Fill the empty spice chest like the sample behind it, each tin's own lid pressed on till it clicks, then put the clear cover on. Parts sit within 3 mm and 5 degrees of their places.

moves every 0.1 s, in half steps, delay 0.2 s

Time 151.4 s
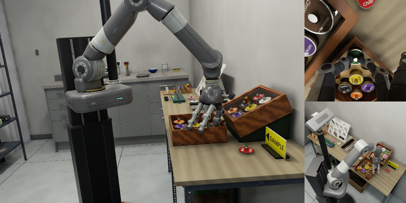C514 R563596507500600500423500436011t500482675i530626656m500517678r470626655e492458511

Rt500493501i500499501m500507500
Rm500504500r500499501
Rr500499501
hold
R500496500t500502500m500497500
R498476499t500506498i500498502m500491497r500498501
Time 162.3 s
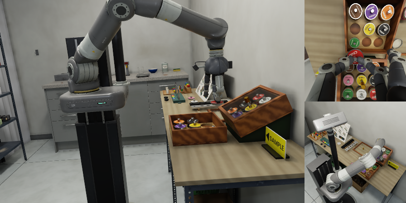C514 R568565508500600500502500600007t500484675i530599675m500514677r470599675e477465483

hold
hold
B498500500
B493500500
B488500499
B484500499
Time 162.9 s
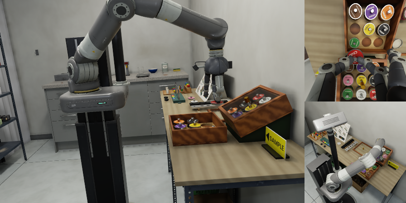C514 R568565508500600500502500600007t500484675i530599675m500514677r470599675e477465484

B479500499
B475500499
B470500499
B466500499
B462500498
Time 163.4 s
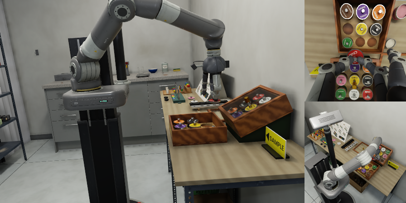C514 R567565519500600500503500600007t500484675i530599675m500514677r470599675e477465493

B458500498
B454500498
B451500498
B447500498
B444500497
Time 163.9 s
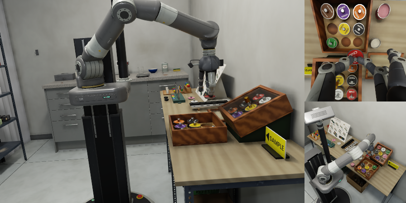C514 R567565541500600500503500600007t500484675i530599675m500514677r470599675e476465515

B441500497
B438500497
B435500497
B433500497
B431500497
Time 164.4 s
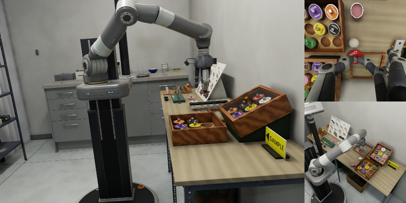C514 R567565575500600500504500600007t500484675i530599675m500514677r470599675e475465553

B430500497
B429500497
B428500497
B426500497
B425500497
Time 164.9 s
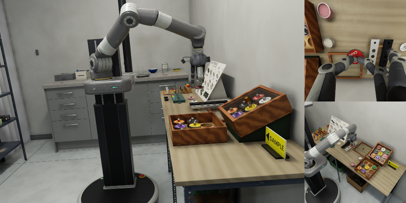C514 R567565609500600500505500600007t500484675i530599675m500514677r470599675e475465583

B426500497
B426500497
B427501497
B427501496
B428500498
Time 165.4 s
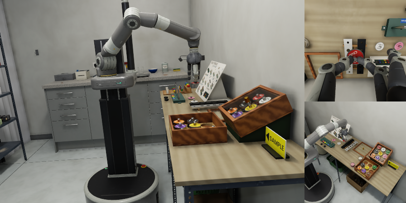C514 R567565648500600500506500600007t500484675i530599675m500514677r470599675e476465624

B429500499
B431500498
B434500497
B436500497
B438500497
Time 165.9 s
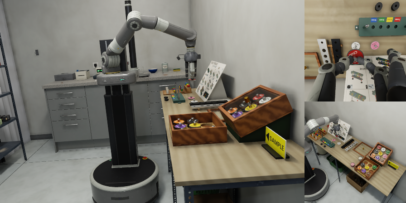C514 R568565686500600500507500600007t500484675i530599675m500514677r470599675e476465663

B440500498
B443500498
B446500498
B450500498
B454500498
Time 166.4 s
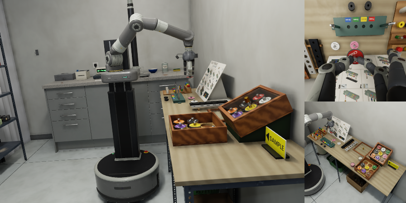C514 R569565718500600500508500600007t500484675i530599675m500514677r470599675e477465696

B457500498
B461500498
B465500498
B470500499
B474500499
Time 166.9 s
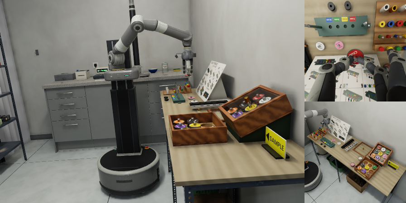C514 R570565741500600500509500600007t500484675i530599675m500514677r470599675e478465721

B479500499
B483500499
B488500500
B492500500
hold
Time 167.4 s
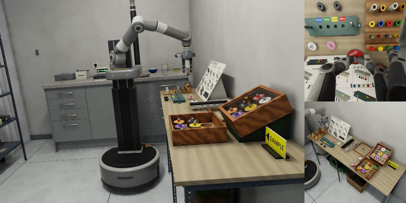C514 R570565752500600500509500600007t500484675i530599675m500514677r470599675e478465734

hold
hold
R508500515
R520500535500498500500
R537500561500494500500
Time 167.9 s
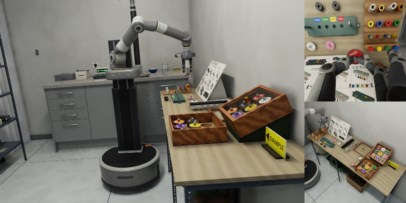C514 R571565754500600500509500600007t500484675i530599675m500514677r470599675e478465736

R551498581500492500500
R562498599500488500500
R567500609500486500500
R573500605500486500500
R575500597500484497500
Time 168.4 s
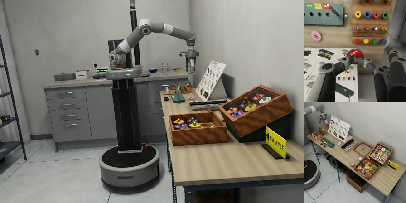C514 R584565774499600500502500600007t500484675i530599675m500514677r470599675e490470745

R573500574500486497500
R572498552500488497500
R568500535500490497500
R552504519
R537508506500496500500
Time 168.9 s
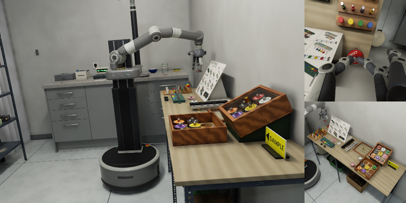C514 R604565795500600500489500599007t500484675i530599675m500514677r470599675e509484766

R531508498
R531508498500498497500
R531508501500496497500
R528512498498496499500
R524532500498496499500
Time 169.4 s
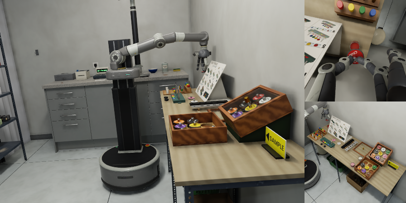C514 R615567797500600501485499599007t500484675i530599675m500514677r470599675e516498780

R513536501e513562543
Re506528521
R501498498
hold
hold
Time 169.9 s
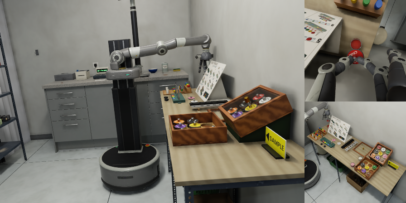C514 R619573797500600500483500599007t500484675i530599675m500514677r470599675e520513792

Ri500505496m500458475r500506496
Ri500514491r500515491
Ri500517489r500517489
Ri500516489r500516489
Ri500515488r500511491
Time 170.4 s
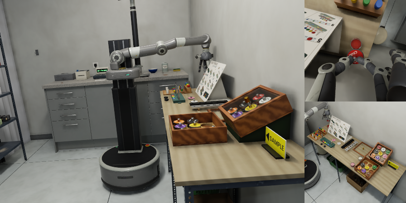C514 R619573797500600500483500599007t500484675i530608669m500514677r470609669e520513792

R499500502r500510491
hold
hold
hold
R497518497e500482482
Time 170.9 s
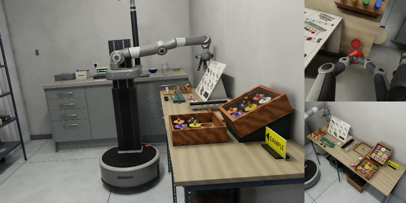C514 R619573797500600500483500599007t500484675i530626656m500514677r470625656e520513792

R493536499e498466466
R487552499e494460458
R483560501e494462455
R483564501e500480463
R486564501
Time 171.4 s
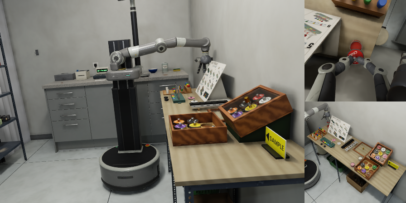C514 R617582796500600500483500599007t500484675i530626656m500514677r470626655e519508786

R492556501
R497538500
R500522500
R500514500
R498510499
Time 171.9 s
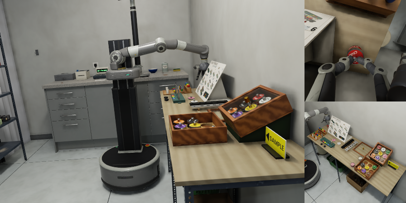C514 R614596797500600500483500599007t500484675i530626656m500514677r470626655e519507780

hold
hold
R500514500
R500522500
R499530502
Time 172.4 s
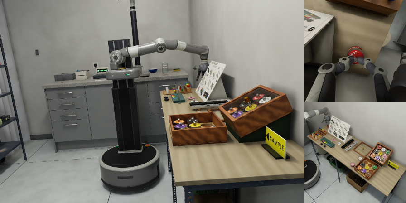C514 R614597797501600500483500599006t500484675i530626656m500514677r470626655e519508780

R499536502
hold
hold
R498526499
R498518499500498503500
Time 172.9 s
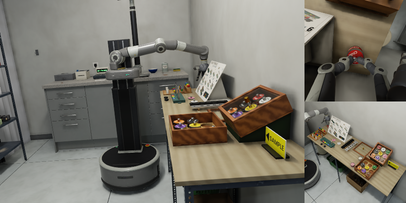C514 R614598797501600500483500599006t500484674i530626656m500514677r470626655e519508780

R498510499
R498506499
R498504499
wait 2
R498502499
R498496499
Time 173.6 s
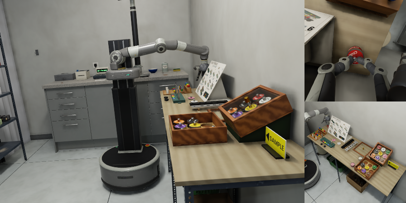C514 R614597797500600500483500598006t500484674i530626656m500514677r470626655e519508780

R498476499
R500450500
R499418502
R494396500500502500500
R483388498500506500500
R470398498500510500500
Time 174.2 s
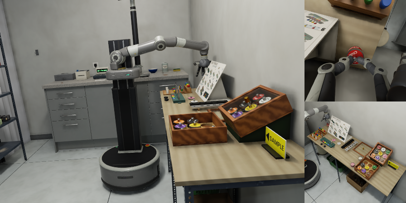C514 R614584797500600500483500598006t500484674i530626656m500514677r470626655e518503780

R452432498500510503500
R436464495500510503500
R424486474500514500500e447420438
R417494449500516500500e438424431
R415498427502518501500
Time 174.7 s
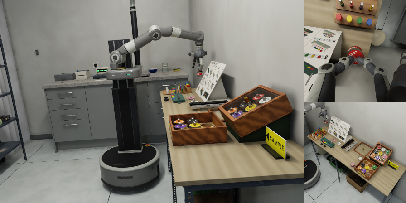C514 R602565796500600500492500600006t500484674i530626656m500514677r470626655e509481775

R420498412502520501500
R425500403502522501500
R426498399500522503500
R426498399500524503500
R426500399502526501500
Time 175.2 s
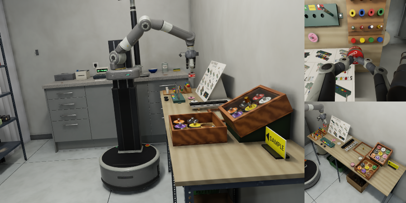C514 R580565773501600500511500599006t500484674i530626656m500514677r470626655e490463757

R428500397502526501500
R428498397500526503500
R428498397499526502500
R428500397499526502500
R426500399499528502500
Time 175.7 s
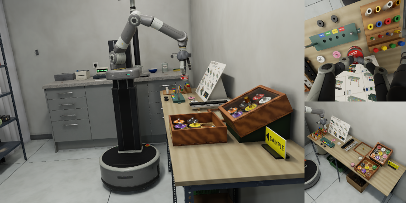C514 R560565745500600500535499594006t500484674i530626656m500514677r470626655e473453748

R428500400500528500500
R429498399500528500500
R428498397500528503500
R426500399500528503500
R426500399499526502500
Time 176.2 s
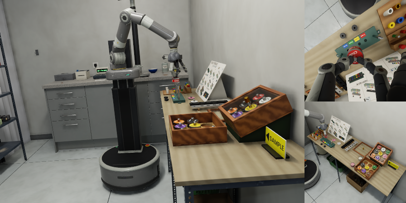C514 R540565717501600500558500581006t500484674i530626656m500514677r470626655e458447743

R426500399499526502500
R426498399500526500500
R426500399500526500500
R425500400499526502500
R424500402499524502500
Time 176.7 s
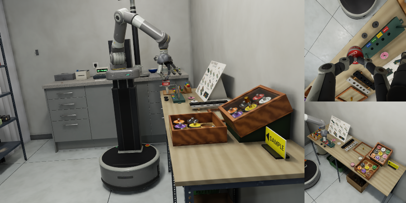C514 R519565689500600501577499564006t500484674i530626656m500514677r470626655e448447737

R425498400499524502500
R425498400499522502500
R424500402498520499500
R424500402498520499500
R422500403499520502500
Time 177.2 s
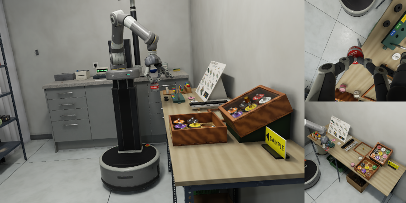C514 R498565662500600500589500545006t500484674i530626656m500514677r470626655e441451729

R428500409499518502500
R436500421499514502500
R449500440497508500500
R466500460498504499500
R480498477
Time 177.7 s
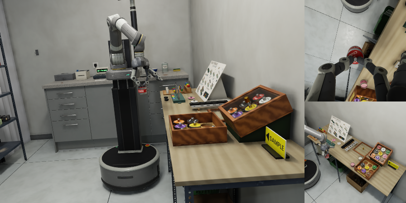C514 R479565638499600500595500530006t500484674i530626656m500514677r470626655e435459719

R492498491499502502500
hold
hold
hold
hold
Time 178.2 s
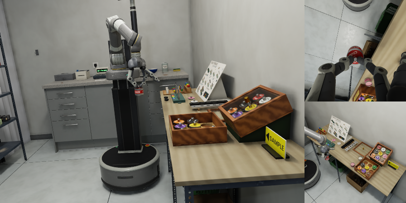C514 R475565634499600500596501528006t500484674i530626656m500514677r470626655e434462717

R502500501 B502500500
B509500501
B519500502
R500502497501500498500 B529500504
R500502497 B539500506
B547500508
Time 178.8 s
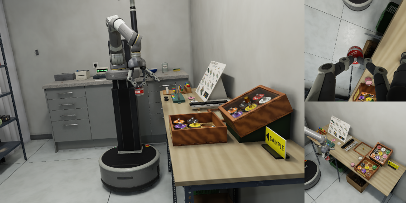C514 R475565630499600499596501529006t500484674i530626656m500514677r470626655e434461713

B554501509
B559501510
B563501508
B566500508
B567501509
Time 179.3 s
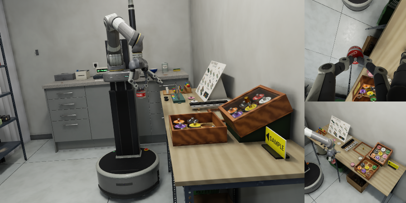C514 R480565605500600500595500532006t500484674i530626656m500514677r470626655e435462686

B567501511
B564501509
B561500508
B556500508
B549500508
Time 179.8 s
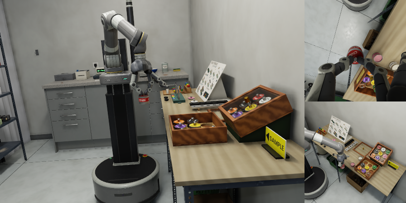C514 R485565571500600500594500535006t500484674i530626656m500514677r470626655e438462650

B541500507
B533500505
B523500504
B513500502
hold
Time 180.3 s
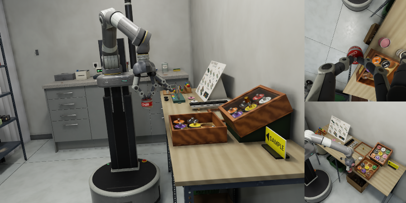C514 R490565547500600500593500537006t500484674i530626656m500514677r470626655e441462625

B501500500
B501500500
B503500500
B504500500
B505500501
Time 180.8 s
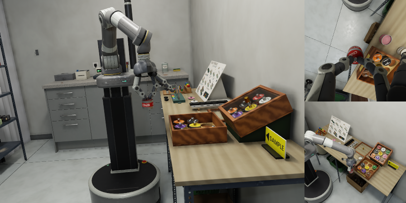C514 R491565543500600500593500538006t500484674i530626656m500514677r470626655e441462621

B505500501
B506500501
B507500501
B509500501
B509500502
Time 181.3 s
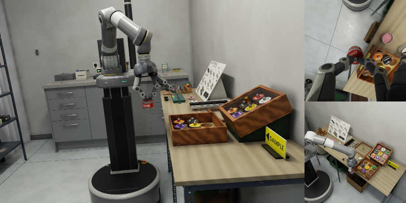C514 R491565541500600500593500538006t500484674i530626656m500514677r470626655e441462619

B509500502
B509500502
B510500501
B511500501
B511500501
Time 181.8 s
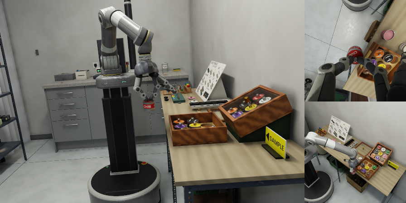C514 R492565537500600500592500538006t500484674i530626656m500514677r470626655e442462614

B511500502
B510500502
B510500502
B510500501
B510500501
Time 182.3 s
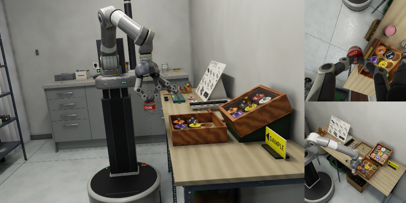C514 R493565531500600500592500539006t500484674i530626656m500514677r470626655e443462609

B510500502
B509500502
B508500501
B507500501
B507500501
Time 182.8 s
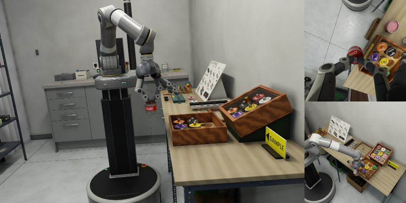C514 R495565526500600500592500539006t500484674i530626656m500514677r470626655e444462603

B506500501
B505500501
B504500500
B503500500
B502500500
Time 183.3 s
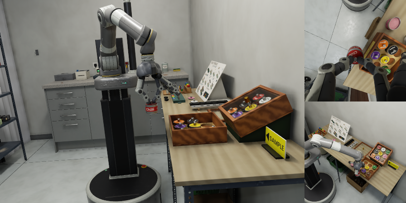C514 R496565523500600500592500540006t500484674i530626656m500514677r470626655e444462600

hold
hold
B501500500
hold
hold
